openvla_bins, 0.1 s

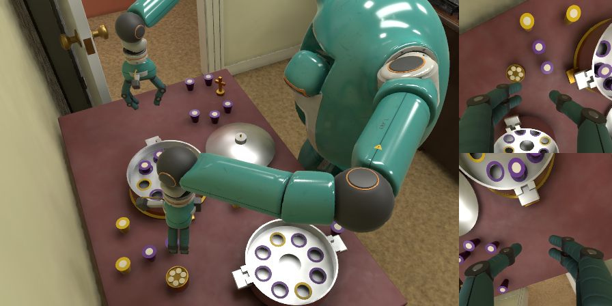R -243 -149 1113, 0 67 74, -99 8 -7, 43, tips 0 -30 145, 12 29 147, -12 29 147. L -105 175 836, -7 65 76, 1 -76 65, 43, tips 0 31 145, 12 -29 146, -12 -30 146. Base. Camera 1680, 0 -66 -75

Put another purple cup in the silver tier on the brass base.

144 138 123 128 128 128 86 128 128 128 128 128 128 128 128 128 124 129 134 129 115 110 87 128 128 128 128 128 128 128 128 128 128 128 128
